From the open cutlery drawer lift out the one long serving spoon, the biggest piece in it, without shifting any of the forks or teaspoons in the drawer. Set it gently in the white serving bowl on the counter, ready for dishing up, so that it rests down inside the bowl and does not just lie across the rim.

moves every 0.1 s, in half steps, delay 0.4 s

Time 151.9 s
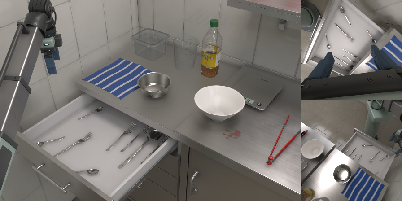C538 R405665521500600500489500599094e402618498

hold
R511512498502500499500
R526528494504498499500
R544548486503492495500
R562564480502484490500
R573574478501480486500
R580582476502476484491
R580582476502474484500
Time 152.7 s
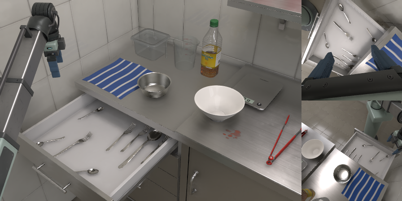C538 R410671519502600502486498599094e406623495

R582582476502474482480
R579580478504474482500
R579580478508474483479
R581580478508474483500
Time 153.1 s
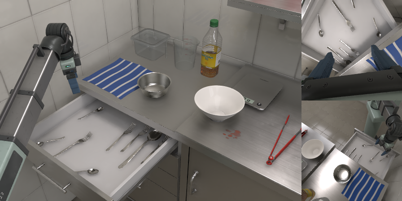C538 R427689514512599505469499595094e415639488

R579578478508474485487
R581580478510474486500
R579578478511474486491
R581578478511474486500
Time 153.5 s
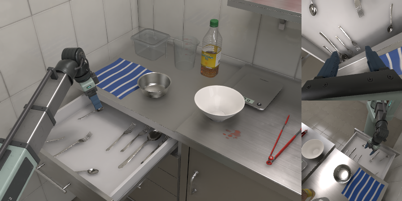C538 R445706510523597513451500587064e425656479

R581576478511474486500
R574570481511478488500
R568564481508484492500
R559554483505490495500
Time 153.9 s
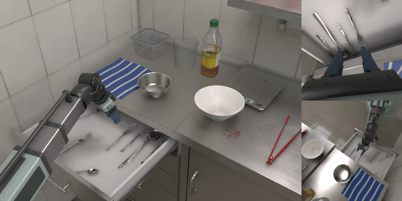C538 R463724505529592525434500575046e437674467

R549544485503494497500
R536532488
R527522490
R514514495
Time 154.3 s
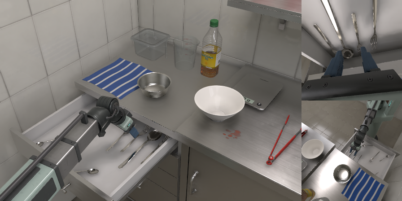C538 R478738501530589535425499566046e449688459

R504504499
hold
hold
R500502500500500500485
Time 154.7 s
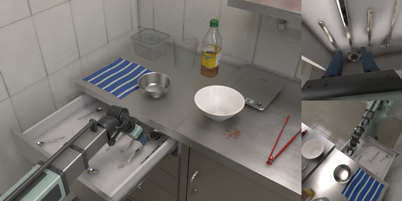C538 R484744499531588536424500565046e454692457

R505512505
R509522513
R513532515
R513536515
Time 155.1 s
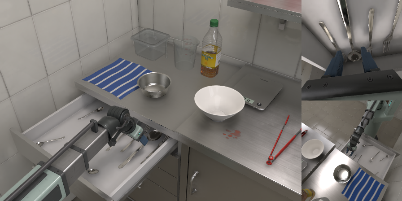C538 R484744499531588536424500565046e454693457

R511532513
R508526510
R504518507
R505512505
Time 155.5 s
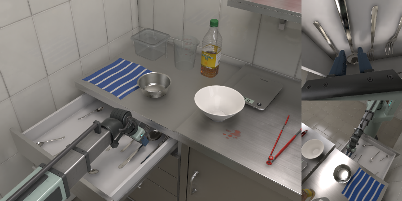C538 R487750502531588536424500565031e456698460

R503506503
hold
R500500500500500500470
hold
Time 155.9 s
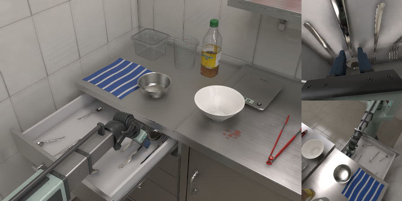C538 R488755504531588536424500565031e458702462

hold
hold
hold
hold
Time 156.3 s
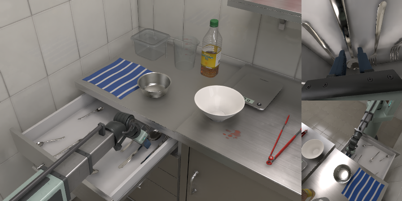C538 R488755504531588536424500565027e458702462

hold
hold
R492482490
R482462479
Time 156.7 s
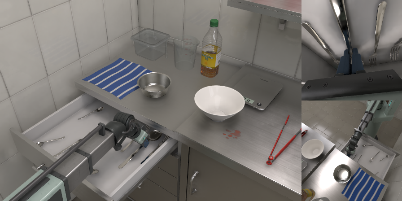C538 R488755504531588536424500565009e458702462

R470452464
R460450451
R457454447
R455460446
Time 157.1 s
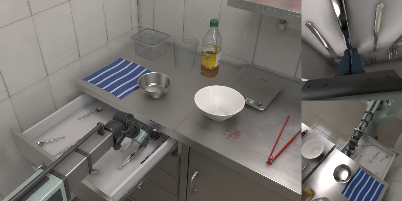C538 R487751502531588536424500565008e456699460

R462466454
R470474462
R478482472
R484486482
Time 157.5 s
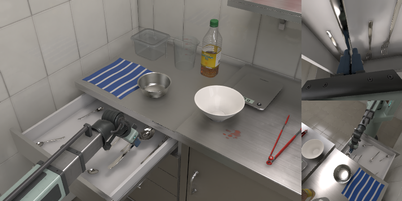C538 R478741491531588536424500565008e447690448

R492492492
R499498498
hold
hold
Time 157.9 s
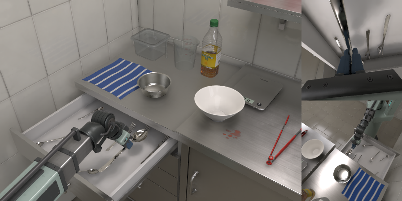C538 R472736484531588536424500565008e442686442

R502478499
R505450495
R512424495
R518408494498500501500
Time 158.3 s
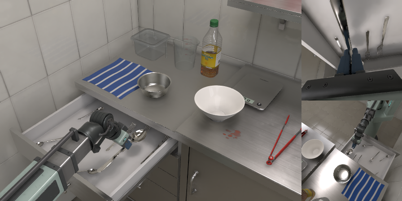C538 R472736484531588536424500565008e442686441

R526400494495496505500
R534398494490490508500
R544404496487488509500
R554408498485488511500
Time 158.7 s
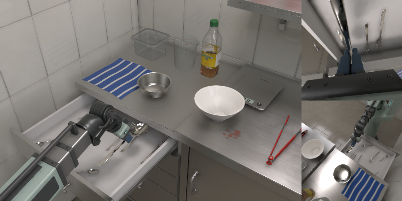C538 R474721482530589535424500565008e445673441

R564418499485488511500
R574424501485488511500
R583434503483488510500
R591446505484486508500
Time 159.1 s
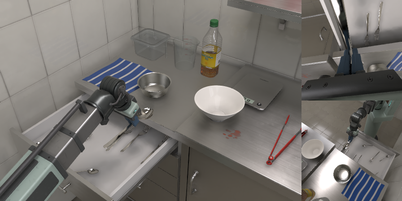C538 R484699481521594529419500559008e458652445

R597456507484486508500
R599464507484488508500
R607472509484488508500
R604482510484488508500
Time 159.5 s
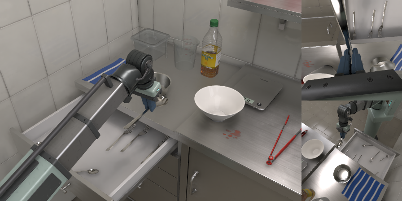C538 R502685482511598519413500550008e481636453

R606490511484488506500
R606494511484488506500
R600496511485490505500
R590498509489492504500
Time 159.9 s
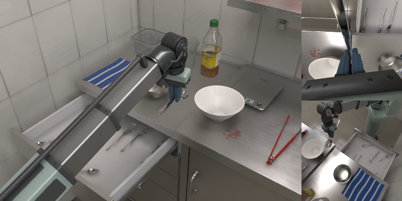C538 R524678484502600507409499541008e506629463

R576500510
R560500508498498500500
R544500506
R530500505
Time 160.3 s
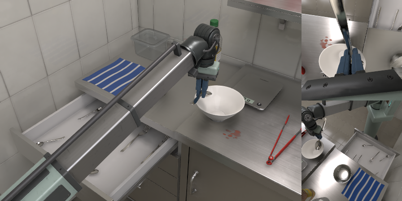C538 R546677487498600496406499534008e530627472

R514500501
hold
hold
hold
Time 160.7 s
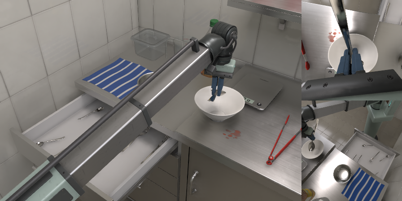C538 R556678488498600495406500533008e539627475

R500516500
R500534498
R499550498
R499558498
